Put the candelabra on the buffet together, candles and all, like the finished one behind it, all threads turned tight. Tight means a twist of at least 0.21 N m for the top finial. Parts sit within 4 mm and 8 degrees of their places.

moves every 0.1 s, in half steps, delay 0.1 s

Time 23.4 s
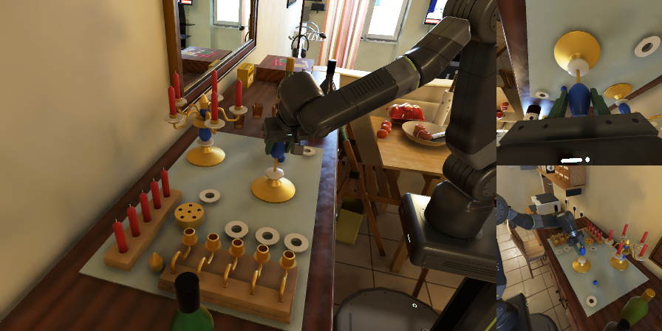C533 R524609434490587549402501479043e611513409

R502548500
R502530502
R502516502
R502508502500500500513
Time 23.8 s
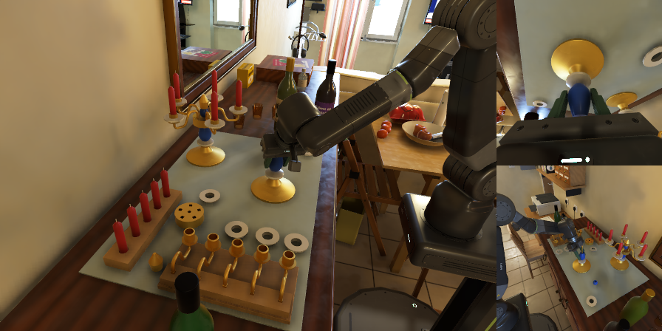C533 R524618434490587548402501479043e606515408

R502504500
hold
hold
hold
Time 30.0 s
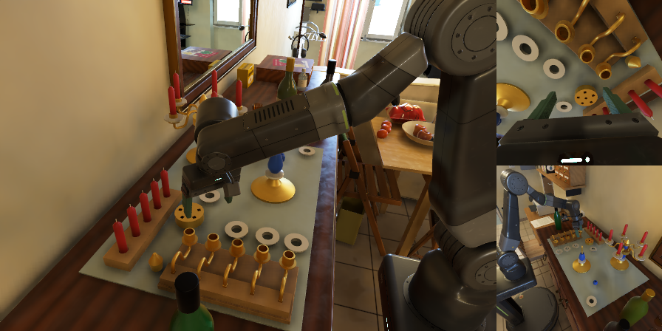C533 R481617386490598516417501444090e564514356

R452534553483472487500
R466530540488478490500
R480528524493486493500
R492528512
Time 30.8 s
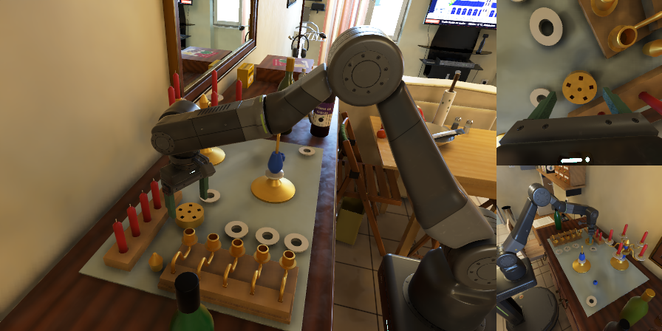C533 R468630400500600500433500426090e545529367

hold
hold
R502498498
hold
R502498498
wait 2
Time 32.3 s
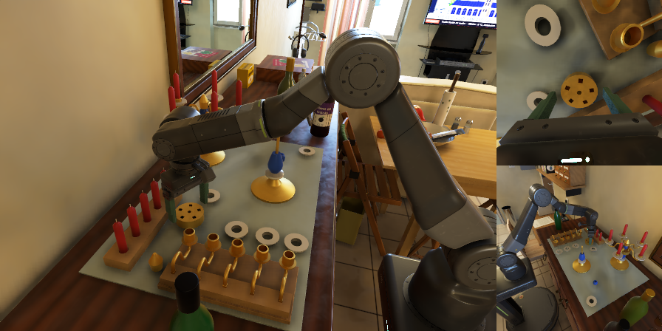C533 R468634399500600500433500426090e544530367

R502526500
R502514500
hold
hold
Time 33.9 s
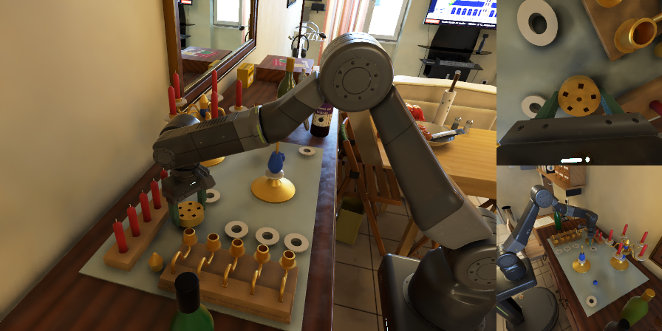C533 R468636399500600500433500426073e542531367

R533412513500504500500
R550410522500506498500
R570418530500510500500
R583428536500512500500
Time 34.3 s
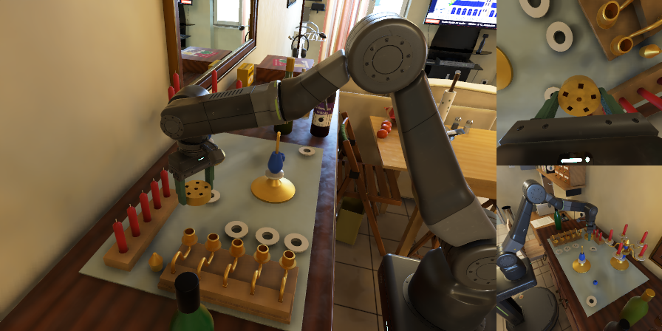C533 R475619402500600500431500428073e553523367

R592434537500512500500
R594436538500512500500
R594438538500512498500
R594438538500512498500
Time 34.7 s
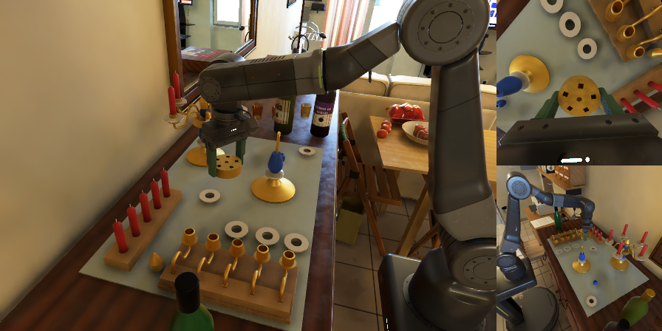C533 R494605410499600500424500435073e570513367

R594440538500512500500
R594440538500512500500
R587442535500510498500
R579448533502510498500
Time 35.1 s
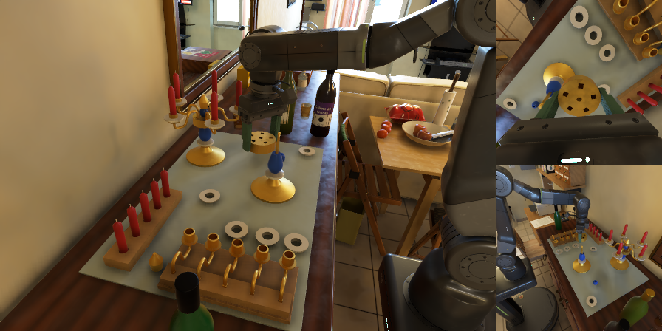C533 R514592418499600500419499442073e587506366

R563462525502508500500
R546476518500506500500
R528498511
R515512505
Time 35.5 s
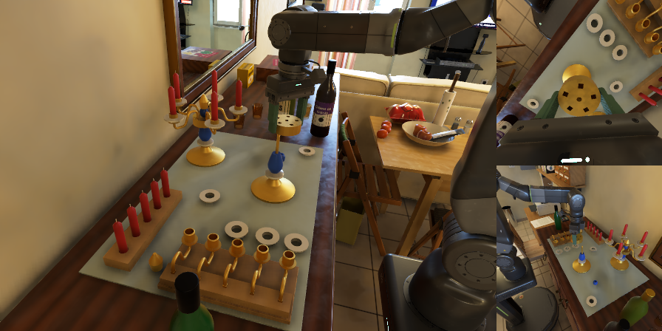C533 R528584424500600500415500447073e596504364

R506514501
R502508500
R500504498500502500500
R502500498
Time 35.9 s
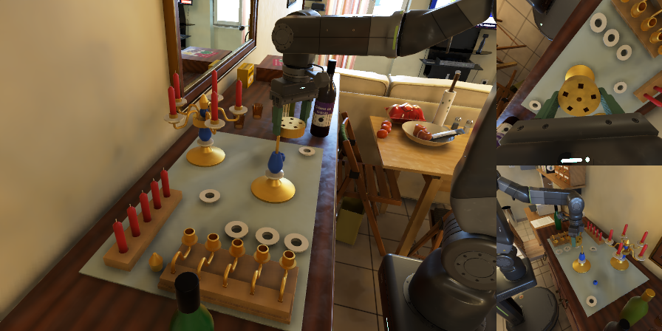C533 R530587425500600500415500447073e596504365

hold
hold
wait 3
R495498507
R489500518
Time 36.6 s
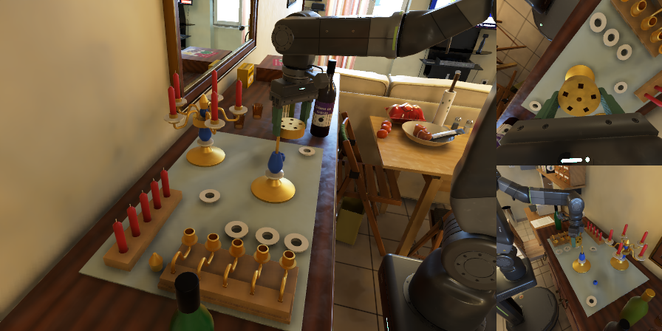C533 R530587424500600500415500448073e596504365

R483502529502500500500
R480502534
R482504527
R489506518
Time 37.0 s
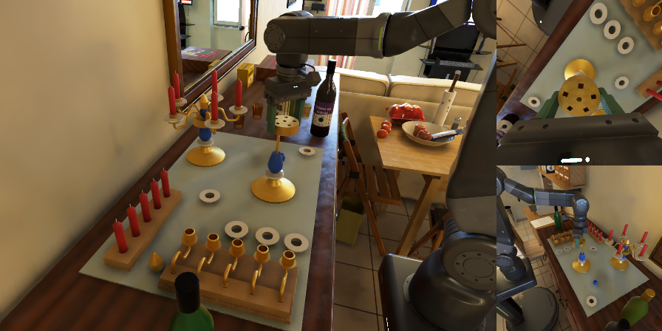C533 R526588430500600500415500448073e591505368

R495508507
R500510502
R502510498
R502510498
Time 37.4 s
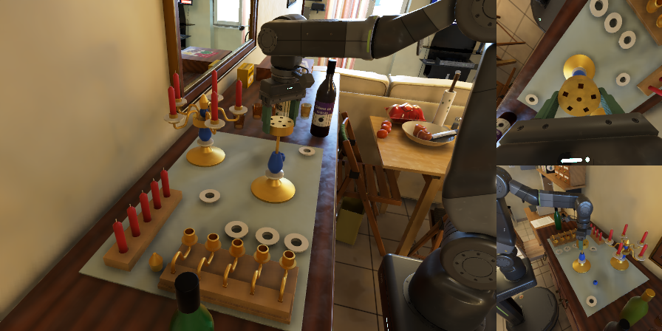C533 R524590433500600500415500448073e589506371

R502508498
R502504498
R502500498
hold
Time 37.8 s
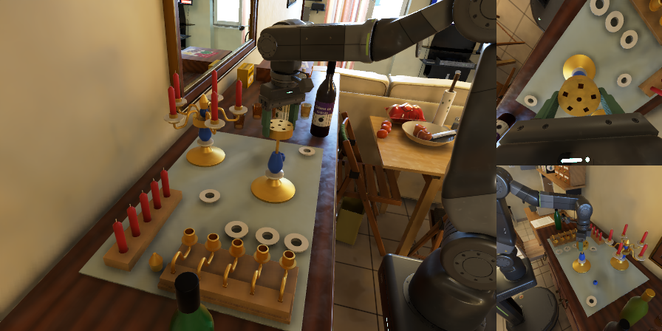C533 R524592433500600500415500448073e588507371

hold
R502512498
R502528498
R502544500
R502554498
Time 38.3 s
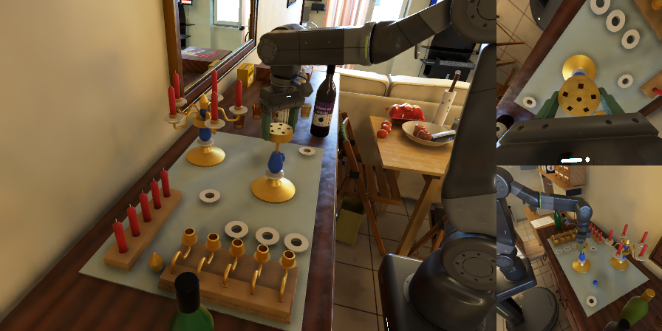C533 R524596433500600500415500448073e587507372

R502546498
R502532498
R502518498
R502510498500500500513
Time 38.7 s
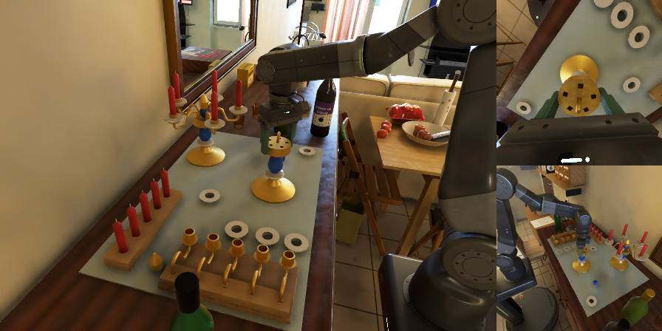C533 R525606433500600500415500448073e584508374

hold
hold
hold
R502500500
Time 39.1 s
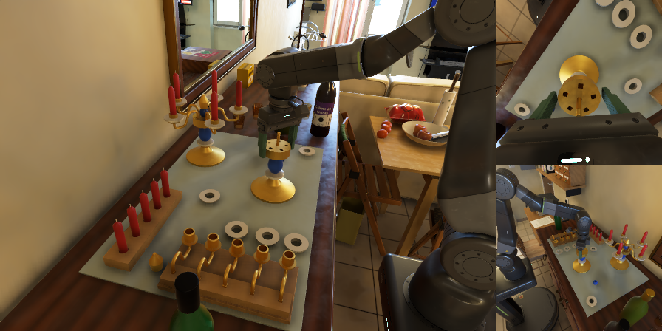C533 R524607433500600500415500448086e584508374

hold
hold
R502498498
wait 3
R502486498
R502470498
R502450502
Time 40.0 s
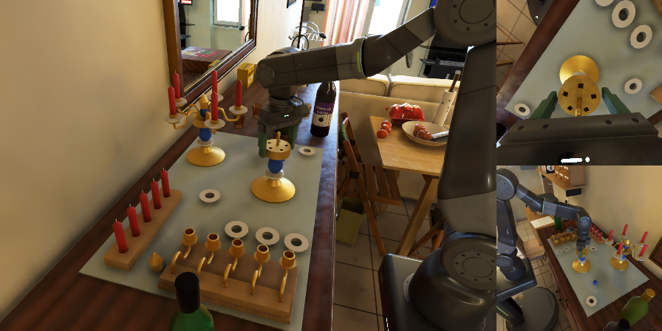C533 R524607433500600500415501448086e584508374

R505438505500500500460
R508436521500500500460
R510448537500500500460
R512472547500504500500
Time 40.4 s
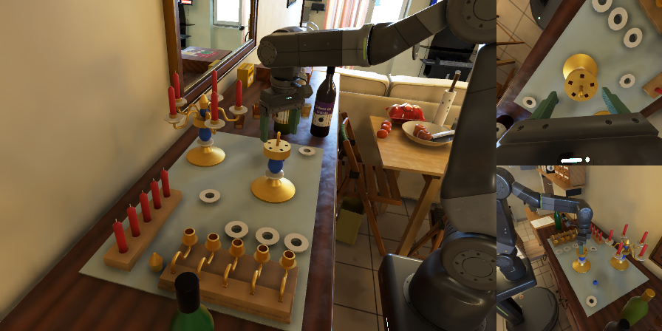C533 R525596434500600500415500448086e587507372

R513496553500508500476
R515524560500514500500
R518546568500520500500
R520560580500526500500
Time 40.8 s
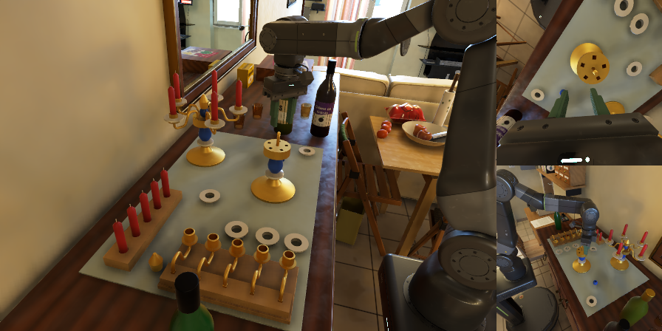C533 R528593447500600500412500453041e585509378

R521568586500528500500
R520578582502526500500
R518584570502522500500
R515584548500516502500
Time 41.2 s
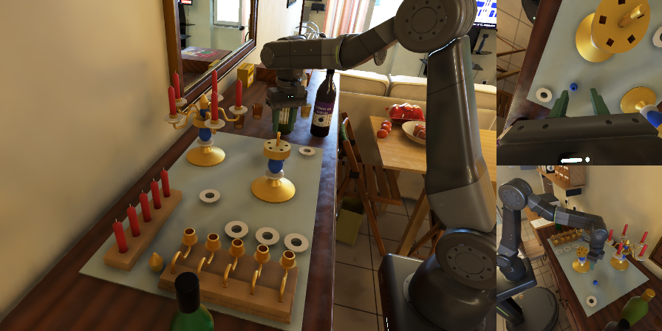C533 R532608465500600499404500471041e578516392

R509580529500510502500
R506562511
R502542502502502500500
R502524498
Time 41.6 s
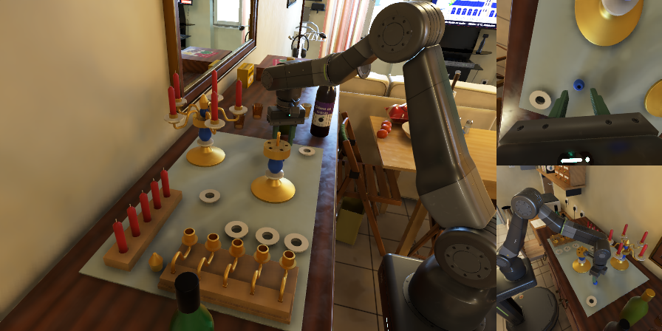C533 R534626473500600499402500479041e574523402

R501512496
hold
hold
hold
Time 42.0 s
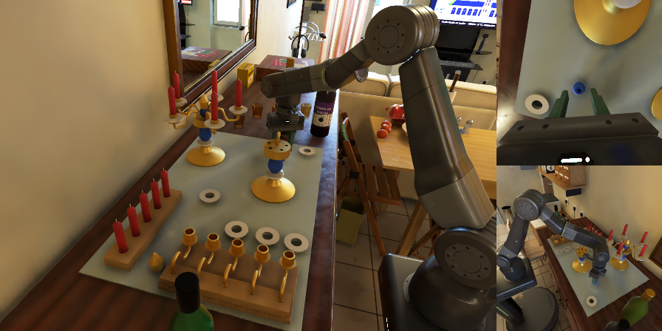C533 R534629473500600500402500480041e573524403

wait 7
R501512496
R501526496
R502536498
R502538498
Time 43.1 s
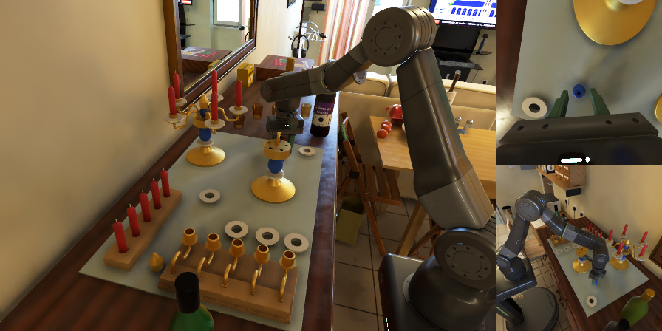C533 R534633473500600500402500480041e572525404

R502528498
R502512498
R502502498
hold
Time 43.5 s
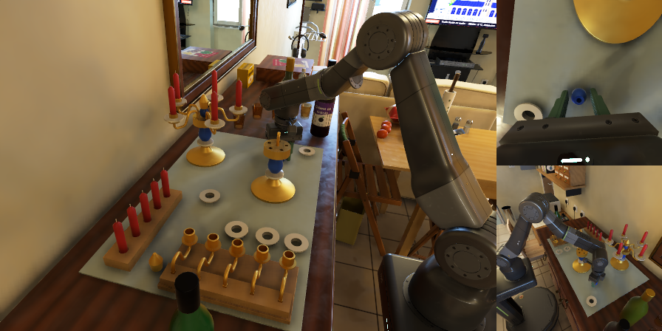C533 R534639473500600500402500480041e570527406

R502498498500500500482
hold
hold
hold
hold
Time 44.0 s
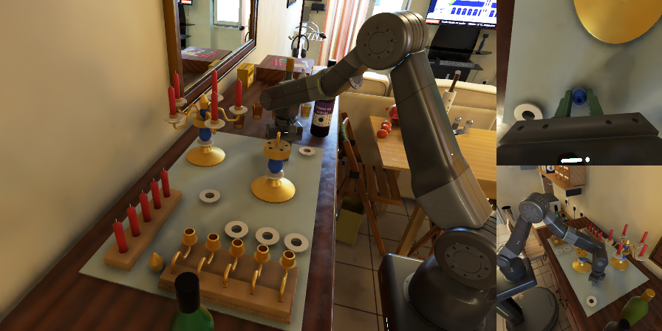C533 R534639473500600500402500480027e570527406

hold
R502486498
R501472496
R501450496
R499428496
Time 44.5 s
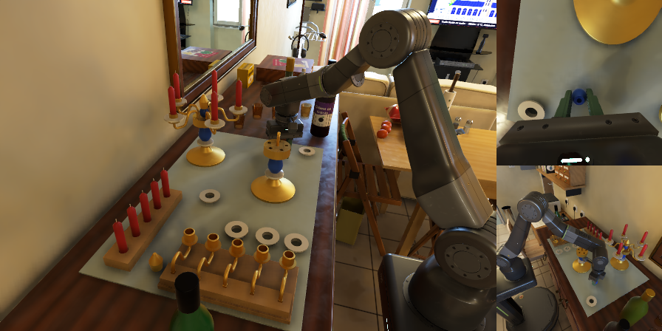C533 R534635473500600500402500480027e571526405

R498408488
R496396474
R493394459
R490400443
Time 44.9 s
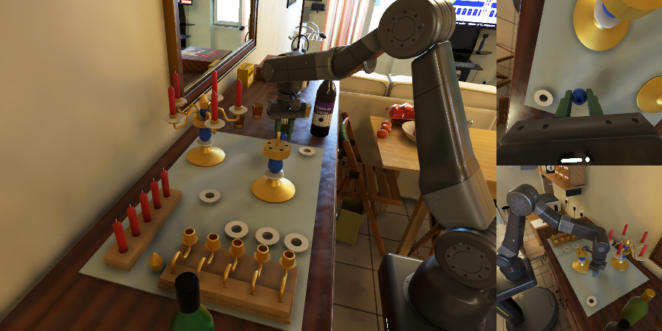C533 R533615469500600500402500480027e576520398

R485410427
R481422416
R482430408
R481436406
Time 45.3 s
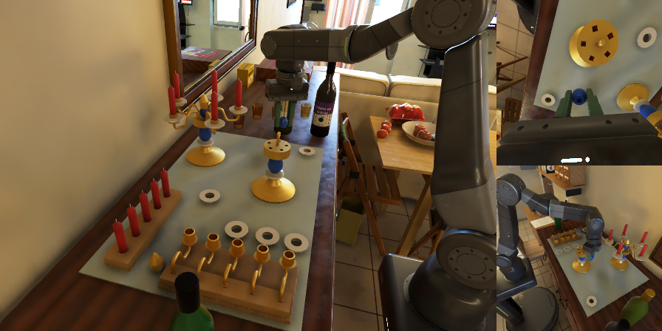C533 R529596453500600500402500480027e582512384

R483446416
R486456429
R489466449
R494476465
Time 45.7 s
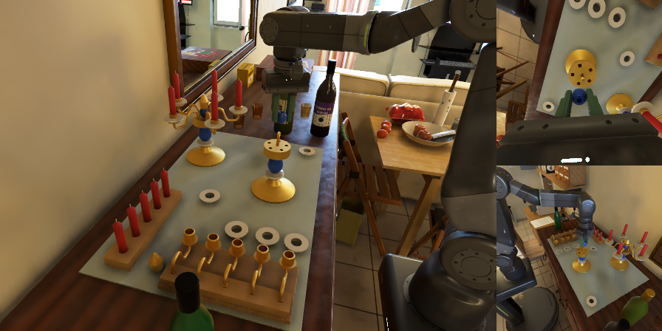C533 R526585437500600500402500480027e588507373

R496486478
R498492488
hold
hold
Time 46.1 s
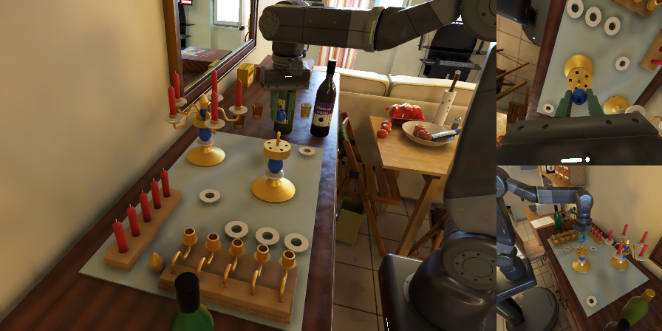C533 R525582433500600500402500480027e590506370

hold
hold
hold
R502500500
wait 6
R502508498
R504520497
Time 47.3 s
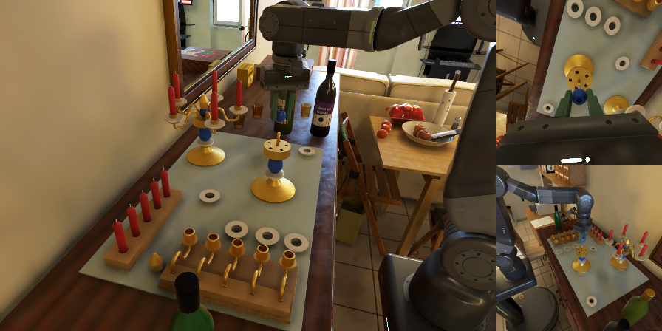C533 R525583433500600500402500480027e590506370

R504526497498500500500
R502526498
R502522498
R502516498
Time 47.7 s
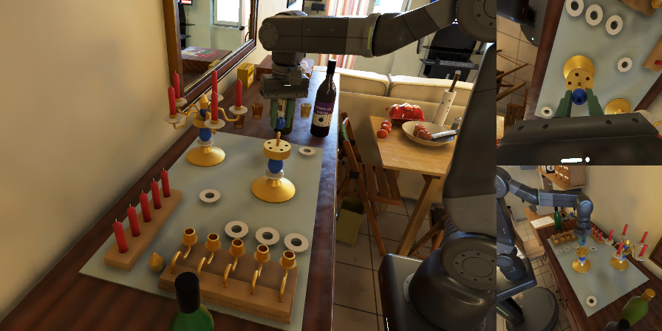C533 R525589433500600499402500480027e589506371

R502512498
R502510498
R502508498
R502506498
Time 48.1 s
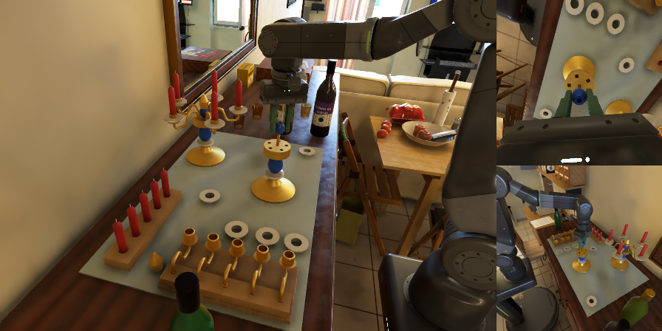C533 R525591433500600499402500480027e588506371

R502504498
hold
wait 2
R502506498
R502516498
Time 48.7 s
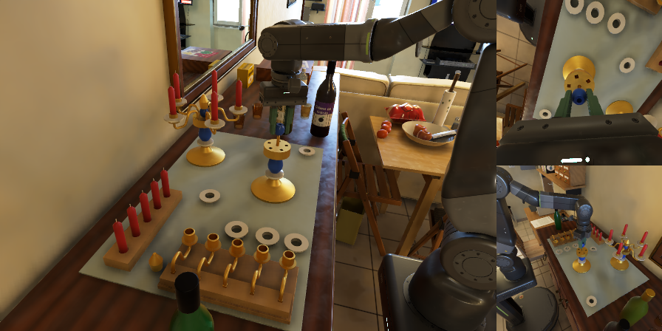C533 R525592433500600499402500480027e588507371

R502528498
R502532498
R502526498
R502518498
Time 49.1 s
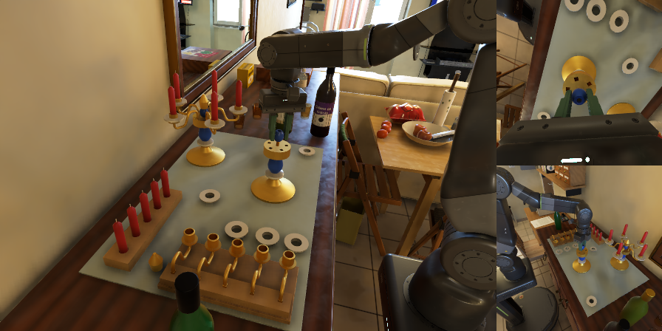C533 R525598433500600499402500480027e587507372

R502510498
R502506498500500500513
hold
hold
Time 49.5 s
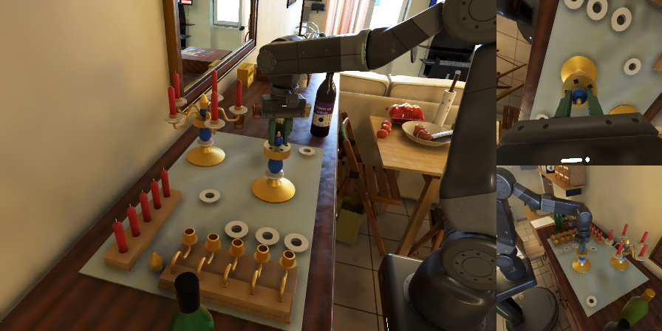C533 R525601433500600499402500480027e586508373

hold
hold
hold
R502486498
R501472496500500500504
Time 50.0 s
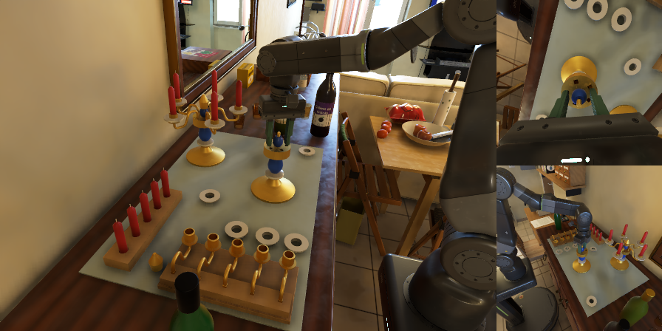C533 R525601433500600499402500480040e586508373

R502458487
R500454476
R496464456
R495484438500498500500
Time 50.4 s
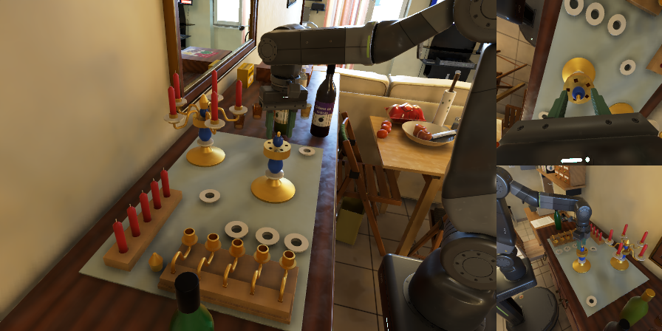C533 R524593430500600499402500480044e589506370

R489506417500496500500
R477522403500494500500
R458532400500486500500
R439536407500476500500
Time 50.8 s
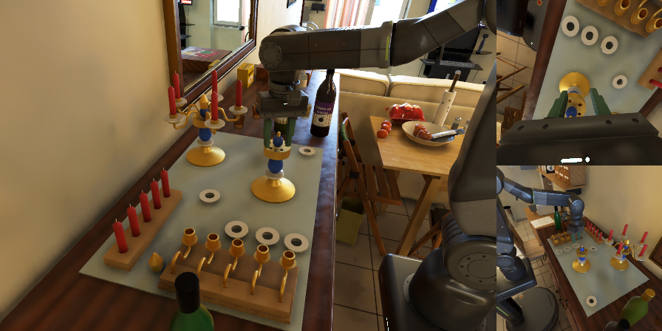C533 R521594414500600499403500477044e592504363

R423536418500468500500
R412534428498464502500
R409536431498462502500
R409536431500462500500
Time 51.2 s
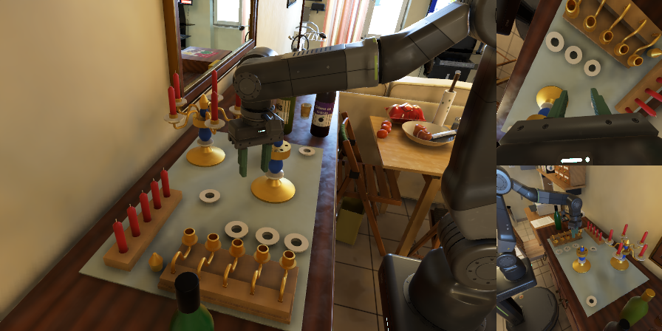C533 R505602395500600500410500456044e583507360

R409534431500462500500
R409534433498462502500
R409536433498462502500
R409536433500462502500
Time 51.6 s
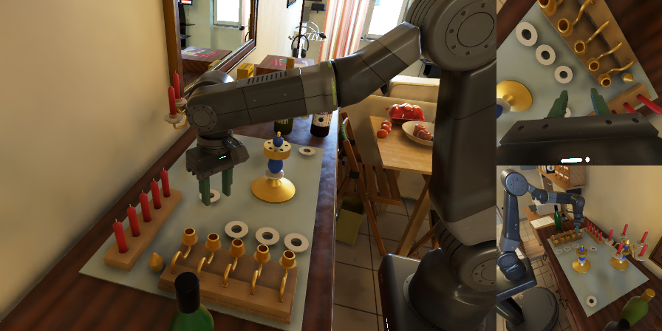C533 R485609381501600500426500433044e566514357

R411534434500462502500
R418532437498464502500
R432530447498470502500
R446526461500478502500
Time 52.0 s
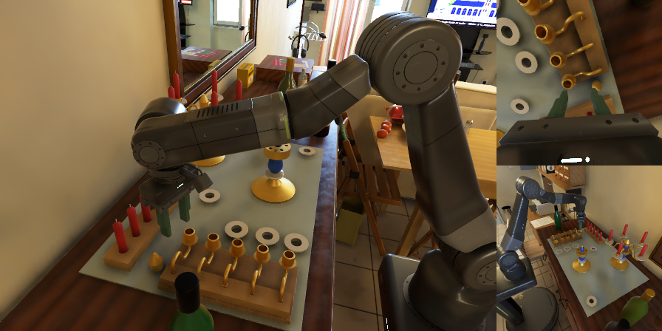C533 R465617366501600500448500415044e550524351

R468526477500486502500
R486528490500492500500
R495522497
R500512500
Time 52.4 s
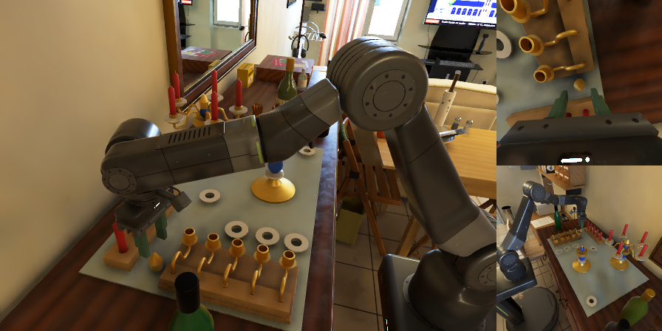C533 R457624360500600500459500409044e542531348

hold
R504500501
hold
hold
